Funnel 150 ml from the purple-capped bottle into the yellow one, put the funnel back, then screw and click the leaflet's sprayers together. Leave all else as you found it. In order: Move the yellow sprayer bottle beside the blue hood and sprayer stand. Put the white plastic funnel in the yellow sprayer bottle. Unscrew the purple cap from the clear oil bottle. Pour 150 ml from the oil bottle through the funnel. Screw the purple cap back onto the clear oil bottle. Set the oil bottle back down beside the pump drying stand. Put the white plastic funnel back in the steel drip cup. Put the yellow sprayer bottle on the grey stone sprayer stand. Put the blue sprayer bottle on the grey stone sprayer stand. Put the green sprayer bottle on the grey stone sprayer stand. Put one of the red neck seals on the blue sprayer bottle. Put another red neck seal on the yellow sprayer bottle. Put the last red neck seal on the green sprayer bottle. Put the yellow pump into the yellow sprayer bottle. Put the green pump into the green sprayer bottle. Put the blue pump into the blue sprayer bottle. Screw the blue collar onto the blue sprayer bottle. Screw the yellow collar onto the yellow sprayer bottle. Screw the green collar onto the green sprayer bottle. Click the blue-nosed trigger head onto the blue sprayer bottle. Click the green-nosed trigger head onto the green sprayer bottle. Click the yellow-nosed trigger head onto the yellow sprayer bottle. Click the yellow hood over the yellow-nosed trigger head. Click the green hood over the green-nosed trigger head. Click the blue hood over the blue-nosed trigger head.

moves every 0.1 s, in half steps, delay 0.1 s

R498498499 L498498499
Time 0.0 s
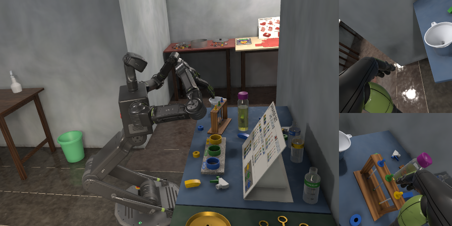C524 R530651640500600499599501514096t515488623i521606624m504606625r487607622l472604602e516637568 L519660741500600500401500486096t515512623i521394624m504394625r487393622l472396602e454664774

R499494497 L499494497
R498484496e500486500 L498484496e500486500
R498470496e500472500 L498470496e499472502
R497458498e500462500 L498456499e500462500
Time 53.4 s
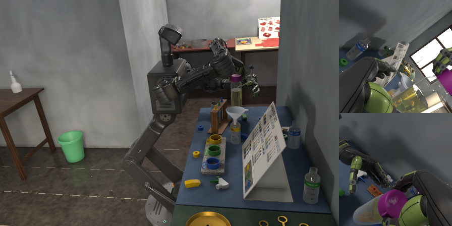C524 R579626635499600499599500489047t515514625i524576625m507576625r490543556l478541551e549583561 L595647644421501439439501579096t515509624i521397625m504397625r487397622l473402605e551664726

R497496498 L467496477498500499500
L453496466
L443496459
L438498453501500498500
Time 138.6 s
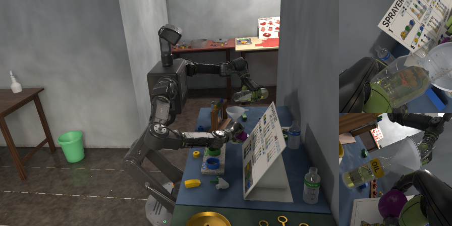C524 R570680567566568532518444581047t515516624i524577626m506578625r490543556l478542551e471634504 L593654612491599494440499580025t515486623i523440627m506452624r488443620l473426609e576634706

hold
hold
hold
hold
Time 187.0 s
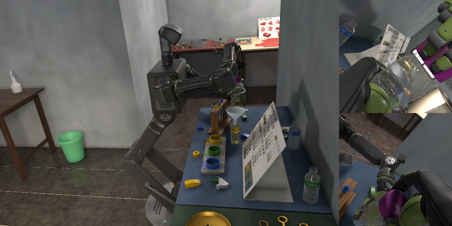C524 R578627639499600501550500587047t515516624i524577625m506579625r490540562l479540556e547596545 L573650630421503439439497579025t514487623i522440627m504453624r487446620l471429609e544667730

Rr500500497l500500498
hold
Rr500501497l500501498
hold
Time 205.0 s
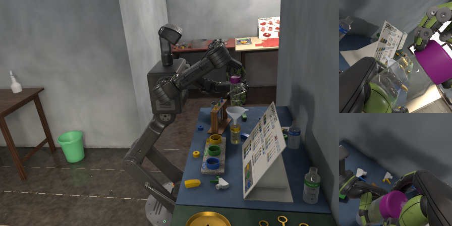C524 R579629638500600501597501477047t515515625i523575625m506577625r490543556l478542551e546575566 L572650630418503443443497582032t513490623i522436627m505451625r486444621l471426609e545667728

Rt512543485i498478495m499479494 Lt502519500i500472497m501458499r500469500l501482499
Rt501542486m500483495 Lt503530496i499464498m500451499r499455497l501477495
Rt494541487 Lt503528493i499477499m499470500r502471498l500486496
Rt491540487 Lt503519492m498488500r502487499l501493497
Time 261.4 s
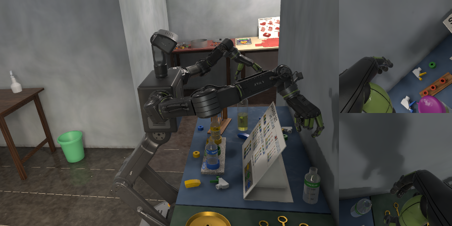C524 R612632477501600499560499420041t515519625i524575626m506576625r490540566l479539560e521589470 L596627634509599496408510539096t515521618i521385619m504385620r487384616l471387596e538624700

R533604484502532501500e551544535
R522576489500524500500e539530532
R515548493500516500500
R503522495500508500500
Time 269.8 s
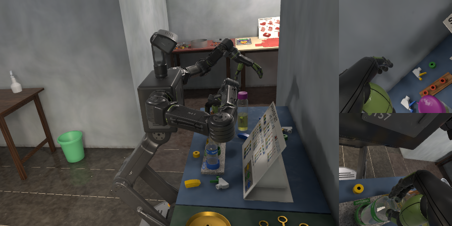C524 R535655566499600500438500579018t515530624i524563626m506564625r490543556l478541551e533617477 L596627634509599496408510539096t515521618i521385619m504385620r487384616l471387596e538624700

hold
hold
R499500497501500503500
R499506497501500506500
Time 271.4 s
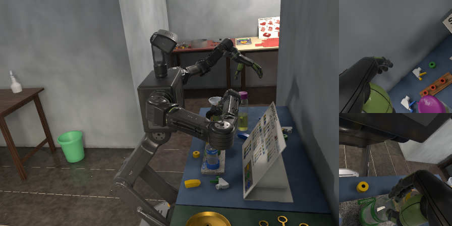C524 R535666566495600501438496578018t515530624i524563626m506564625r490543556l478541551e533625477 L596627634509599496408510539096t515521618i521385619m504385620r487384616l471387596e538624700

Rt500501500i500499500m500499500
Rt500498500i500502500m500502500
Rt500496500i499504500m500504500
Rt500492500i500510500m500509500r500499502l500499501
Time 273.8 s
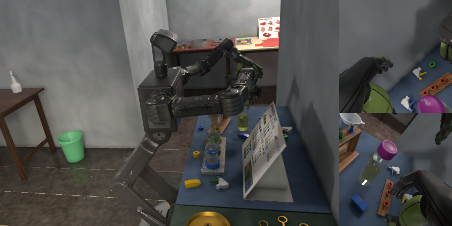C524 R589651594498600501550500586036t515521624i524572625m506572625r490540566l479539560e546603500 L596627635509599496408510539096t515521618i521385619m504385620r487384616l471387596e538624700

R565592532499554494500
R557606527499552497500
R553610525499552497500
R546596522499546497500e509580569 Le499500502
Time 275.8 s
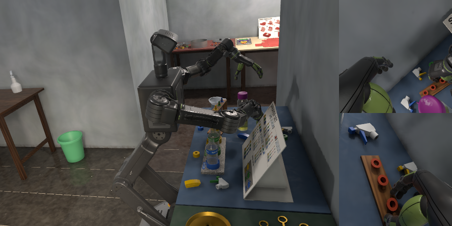C524 R610700605501600500591499540036t515521624i524572625m506572625r490540566l479539560e548639529 L596627634509599496408510539096t515521618i521385619m504385620r487384616l471387596e538624700

hold
Rt500506500i500494500m500494500
Rt500512500i500488500m500488500
Rt500512500i500488500m500488500
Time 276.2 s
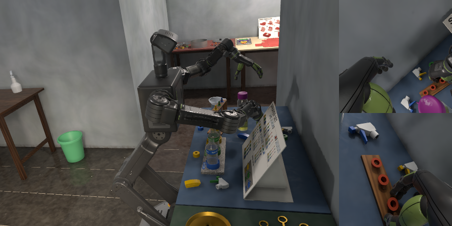C524 R610700605501600500591499540031t515523625i524569625m506569625r490540566l479539560e548639529 L596627634509599496408510539096t515521618i521385619m504385620r487384616l471387596e538624700

R498500499t501503499i500498499m500499499
Rt501506498i499499499m500499499r500500498l500500498
Rt501510497i499498499m500498498r500500497l501500497
Rt501509498r500500497
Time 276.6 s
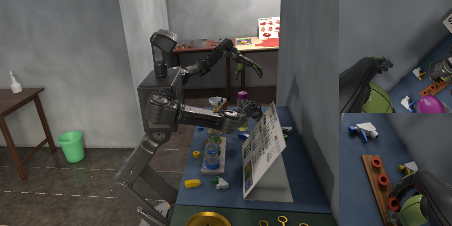C524 R611701605501600500591499540018t515530624i524563625m506563625r490540565l478539559e548639529 L596627634509599496408510539096t515521618i521385619m504385620r487384616l471387596e538624700

Ri500495499m500496499r500500497l501501497
R496496499m500496499r500500497
R497486498t500505499i499495499r500500497l500500498
R497472498t500506499r500500497l500500498
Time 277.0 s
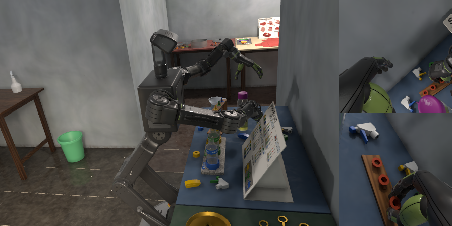C524 R610700605501600500591499540013t515533623i524561625m506561624r490540561l479540555e548639529 L596627634509599496408510539096t515521618i521385619m504385620r487384616l471387596e538624700

R493448495501494498500l500500498
R487424491501488498500t500507498r500501497l500501498
R478402483500480500500e511446456
R470384477499472502500
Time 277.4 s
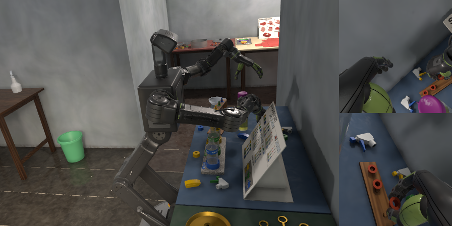C524 R609688604502600501589498546013t515533624i523561625m506561624r490540558l479540553e549635525 L596627634509599496408510539096t515521618i521385619m504385620r487384616l471387596e538624700

R465376473499468502500t501507498i500495498m500496499r499501499l500501499
R465376473500464500500
R465374473500464500500
R463376472499464502500i499496499r500501499l500501499e496440463
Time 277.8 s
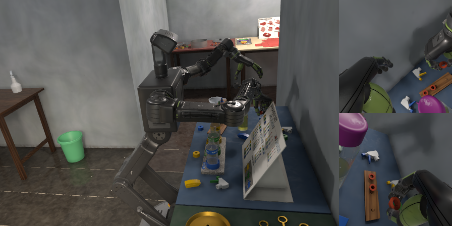C524 R602662598503600500575498566013t515533624i524560624m507561624r490541557l478541552e550622513 L596627634509599496408510539096t515521618i521385619m504385620r487384616l471387596e538624700

R460380470499464502500e493442471
R457388468501464503500e490454469
R442414458501464503500e485472458
R428438443500462500500
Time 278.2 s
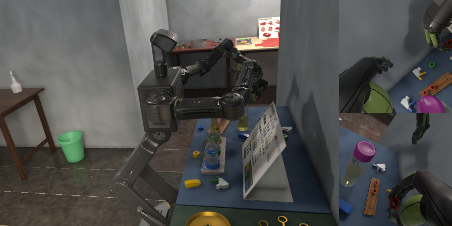C524 R593638592502600501555498583013t515533624i524560625m507561624r490542556l478542551e549610505 L596627635509599496408510539096t515521618i521385619m504385620r487384616l471387596e538624700

R413470428499464502500
R402488420499464502500
R398498418499464502500
R398500418499464502500
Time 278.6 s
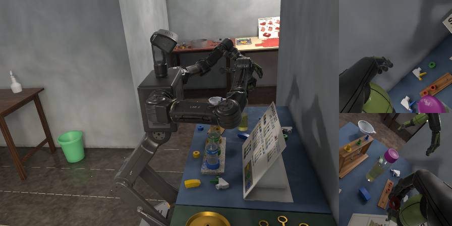C524 R575633576502600501531499595013t515533624i524560625m507561624r490542556l478542551e542610489 L596627634509599496408510539096t515521618i521385619m504385620r487384616l471387596e538624700

R397500417499462502500
R398504418498462503500e439518429
R402514423499460504500
R411526429499456504500
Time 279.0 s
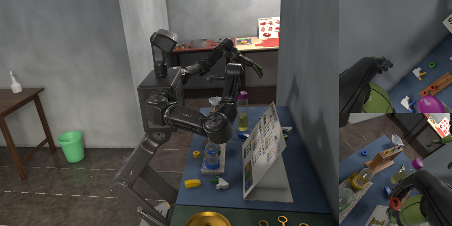C524 R554633559502600501504499600013t515533624i524560625m507561624r490542556l478542551e530615473 L596627634509599496408510539096t515521618i521385619m504385620r487384616l471387596e538624700

R422548437498450503500
R432566444499444502500
R439578451499442502500
R443580456498444503500
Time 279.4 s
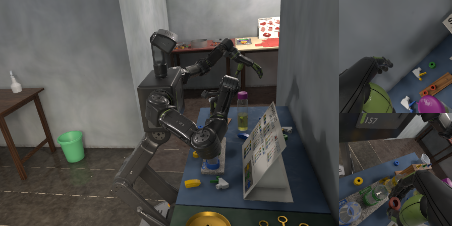C524 R538644546501600501466500594013t515533624i524560625m507561624r490542556l478542551e518624463 L596627634509599496408510539096t515521618i521385619m504385620r487384616l471387596e538624700

R453568466498452503500
R465548473499464502500
R481526485499480502500
hold
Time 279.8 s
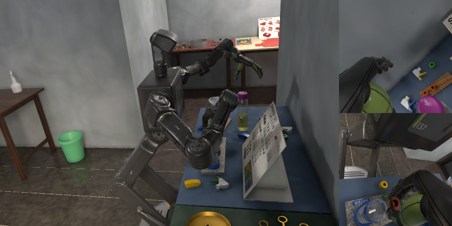C524 R529657539500600501438499579013t515533624i524560625m507561624r490542556l478542551e511632460 L596627634509599496408510539096t515521618i521385619m504385620r487384616l471387596e538624700

hold
R497498501
hold
R499504497502500501500
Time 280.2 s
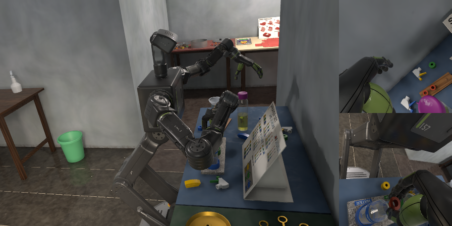C524 R529658539500600500438499578013t515533624i524560625m507561624r490542556l478542551e511632461 L596627634509599496408510539096t515521618i521385619m504385620r487384616l471387596e538624700

R502510497505500503500
R501514498
R498514499
R498508499
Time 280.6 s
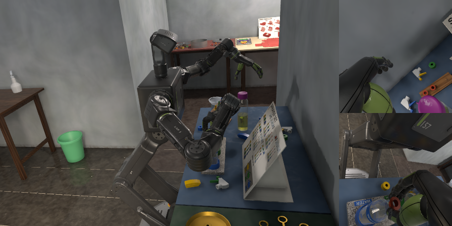C524 R529660538498600503438497578013t515533624i524560625m507561624r490542556l478542551e510634460 L596627634509599496408510539096t515521618i521385619m504385620r487384616l471387596e538624700

R498502499
hold
hold
Rt500504499i500498499m500498499
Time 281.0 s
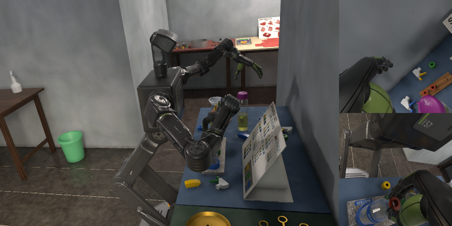C524 R529661538498600503438497578013t515533624i524560625m507560624r490542556l478542551e510634460 L596627634509599496408510539096t515521618i521385619m504385620r487384616l471387596e538624700

Rt499500500i500499500m500499500
Rt500498500i500502500m500502500
Rt500496500i500504500m500505500
Rt500495500i500507500m500507500r500499502l500499501
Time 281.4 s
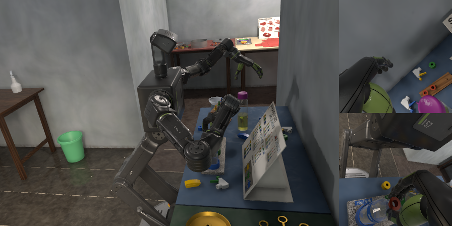C524 R529661538498600503438497578016t515530624i524561625m507561624r490542556l478542551e510634460 L596627634509599496408510539096t515521618i521385619m504385620r487384616l471387596e538624700

Rt500495500m500508501r500497503l501498505
Rm500508502r500499506l500499503
Rr500499504l501498505
R498496499i500501500m499506502r500500503l500500503
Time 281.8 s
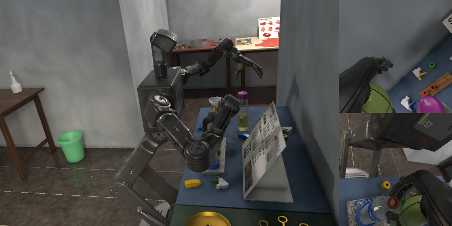C524 R529661538498600503438497578027t515526624i524568625m507568624r490540561l478541554e510634460 L596627634509599496408510539096t515521618i521385619m504385620r487384616l471387596e538624700

R497490501r500500502l500500503
R497484501498500499500m500503502r500500502l500500502
R494480501495500497500t500500501m500497500r500500502e510482500
R494484501495500497500r500500502
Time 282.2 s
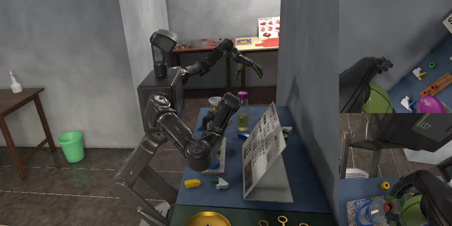C524 R529659538499600502438498578031t515525624i524569625m506573626r490540564l478540558e510634460 L596627634509599496408510539096t515521618i521385619m504385620r487384616l471387596e538624700

Rm500496499r500500502l501500501
R497496501
hold
R498498499l500499501
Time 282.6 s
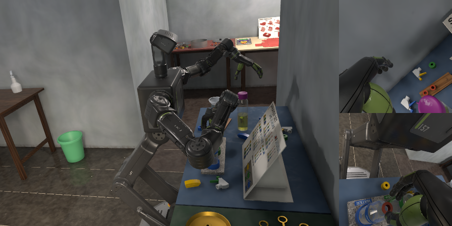C524 R529657539500600500438500578028t515525625i524569625m506569625r490540566l479540559e511631460 L596627634509599496408510539096t515521618i521385619m504385620r487384616l471387596e538624700

hold
hold
hold
Rt500506500i500497501m500495500
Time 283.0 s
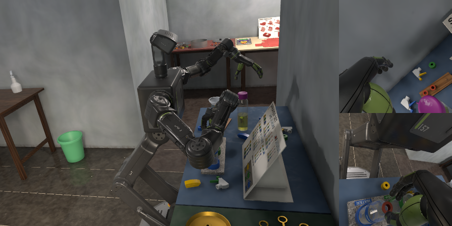C524 R529657539500600500438500578029t515525625i524569625m506569625r490540566l479539560e512631460 L596627634509599496408510539096t515521618i521385619m504385620r487384616l471387596e538624700

hold
Rt500506500i500495500m500495500
Rt500506500i500493500m500495500
Rt500505500i500494500m500495500
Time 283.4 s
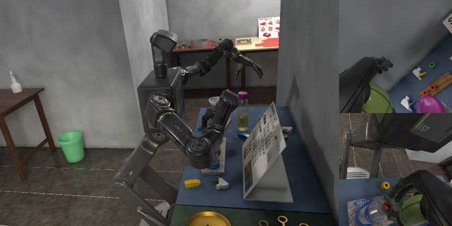C524 R529657539500600500438500578017t515531625i524564626m506563625r490540566l479539560e512631460 L596627634509599496408510539096t515521618i521385619m504385620r487384616l471387596e538624700

Rt500505500i500494500m500495500
Rt500502499i500498499m500499499
Rt501510497i499494498m500495498r500501499l500501498
Rt500501500i500499500m500499500r500501500l500500499
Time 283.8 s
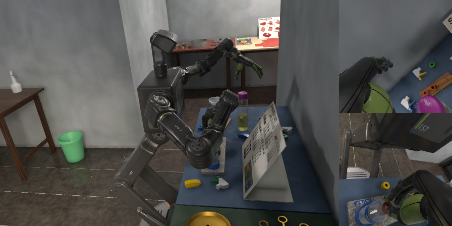C524 R529657539500600500438500578006t515537624i524558625m506559625r490540566l479539560e512631460 L596627634509599496408510539096t515521618i521385619m504385620r487384616l471387596e538624700

Rt501509497i499496499m500496499r500500499
Rt502516493i498492497m500493496r500500497l501500498
Rt502521491i498489496m499490495
R498502499t501511496i499493498m500495498r500500497l501501497
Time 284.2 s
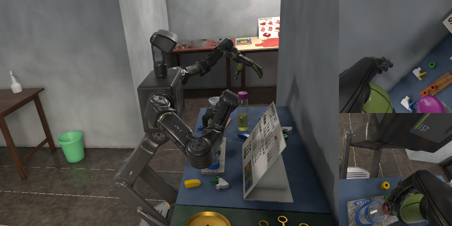C524 R529657539500600500438500578000t516546621i523554624m506553623r490540564l479539558e512631460 L596627634509599496408510539096t515521618i521385619m504385620r487384616l471387596e538624700

R499508497t500502499i500497499m500500501r500500497l501501498
R499512497t499491503i500502501m501503503r500500502l500500502
R499512497t499491503i501502501m500503502r500500502l500500503
R498510499i500502501
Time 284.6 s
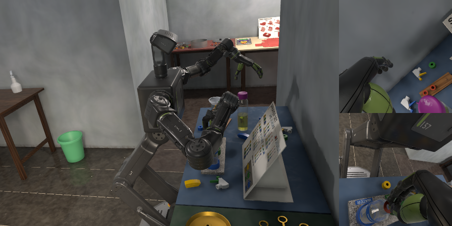C524 R529659538499600500438500578000t515543623i523555625m506554625r490540563l479540557e511632460 L596627634509599496408510539096t515521618i521385619m504385620r487384616l471387596e538624700

R498508499t500497501m500501500r500500502l500500502
R498506499
Rr500500502
hold
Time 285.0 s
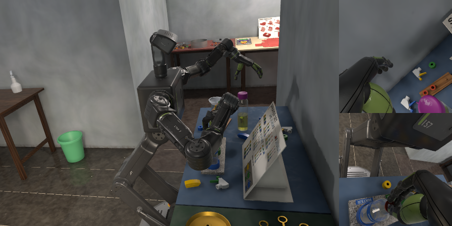C524 R529660538500600500438500578002t514539624i523555625m506556625r490540565l479540560e511633460 L596627634509599496408510539096t515521618i521385619m504385620r487384616l471387596e538624700

Rt501498500
hold
Rt501498501
Ri501502500 Lt500498501i501502501m501501501r500509503l500502501
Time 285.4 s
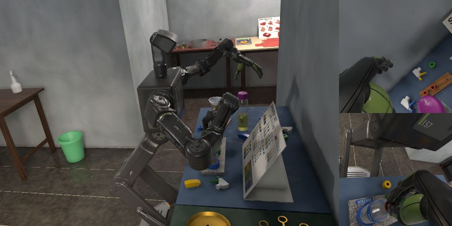C524 R529660538499600500437500578002t514538624i523555625m506556625r490540566l479540560e511633460 L596627634509599496408510539096t515521618i521385619m504385620r487384616l471387596e538624700

Rt502498501 Lt500495504i502506504m501504503r500535501l501518509
Lt500492505i502508505m502507505r502570475l505556504
Rt501497501i500501501 Lt500493504i502507504m502507504r503563456l507569476
Rt501496501 Lr503534455l506549456
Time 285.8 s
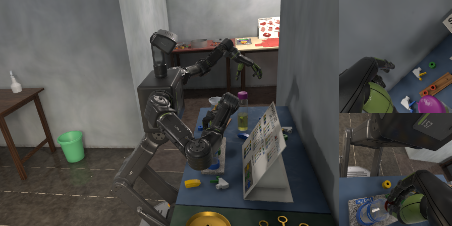C524 R529660538500600500438500578002t515539624i524556625m506556625r490540566l479540560e511633460 L596627634509599496408510539096t515515622i523391623m505390624r488443606l474428605e538624700

Ll503518463
Rt501496501 Ll501501483
Lm500501500r500500498
Rt501496501 Lr500500498l500499497
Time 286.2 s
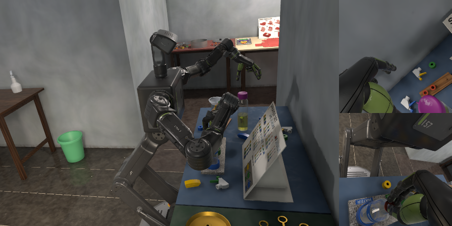C524 R529660538500600500438500578002t515538624i524555625m506556625r490540566l479540560e511633460 L596627634509599496408510539096t515512623i524396625m506393625r490460570l479461562e538624700

Lr500500498
Ri500503501 Lr500500498l500500499
Lr500500498
hold
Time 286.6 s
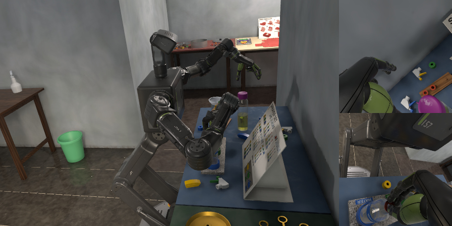C524 R529660538500600500437500578002t515538624i523555625m506556625r490540566l479540560e511633460 L596627634509599496408510539096t515512623i524396625m506394625r490460568l479461560e538624700

hold
Rt501495501
hold
hold
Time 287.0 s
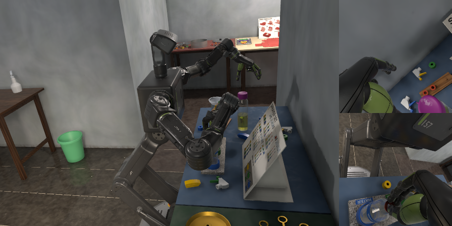C524 R529660538500600500437500578002t515538624i523555625m506556625r490540566l479540560e511633460 L596627634509599496408510539096t515512623i524396625m506394625r490460567l479461560e538624700

Ri501504501
Rt502495502
hold
Ri501504501
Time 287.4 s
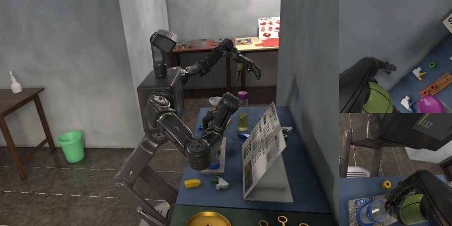C524 R529660538500600500437500578002t515538624i524555625m506556625r490540566l479540560e511633460 L596627634509599496408510539096t515512623i524396625m506394625r490460567l479461560e538624700

R497504498i500501500 L499494497500504500500t500487501i500508500m500509500
R498494496i500498499 L506482495502514501500t500484501i500512500m500513500
R499480494500504500500t500496501 L516470491503528502500t500486501i500512500m500513500
R505464489501512498500t499500500 L527460489503542502500t499488500i500512500m500513500
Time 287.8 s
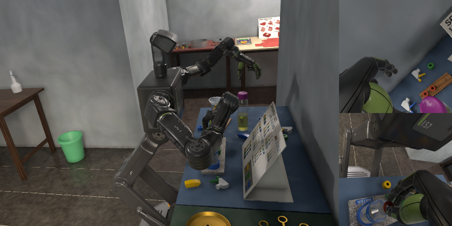C524 R529659538500600500438500578007t517534626i524557625m506556625r490540566l479540560e511632460 L597624634508600496411509545079t515499624i524406625m506404625r490460567l479461560e539624699

R512456482503524499500t499503499 L535458488505552503500t500486500i500513500m500512500
R522460471503538499500t499504499 L546468486506558502500t500487500i500512500m500512500
R529468462503550499500 L551488482506558502500t500489500i500512500m500512500
R533472455504558498500 L550518481506552502500t500498500i500505500m500510500
